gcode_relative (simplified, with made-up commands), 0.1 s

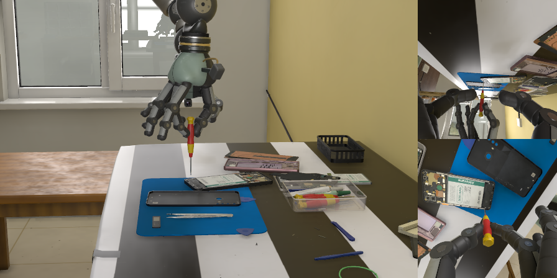R 339 93 808, -5 -6 -100, -84 -53 7, 6, tips 0 -13 144, 23 78 145, 0 10 146, -23 78 145. L 347 263 786, 0 -71 -70, 100 0 0, 29, tips 0 25 129, 23 -102 129, 0 -22 131, -23 -103 129. Base. Camera 307 -1061 1051, 6 97 -22, 100 -6 0

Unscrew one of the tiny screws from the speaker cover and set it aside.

T1 G91 G1 X0.0 Y0.0 Z0.0 A-0.1 B0.0 C-12.4 S0.0
T2 G91 G1 X0.0 Y0.0 Z0.0 A0.0 B0.0 C0.0 S29.2
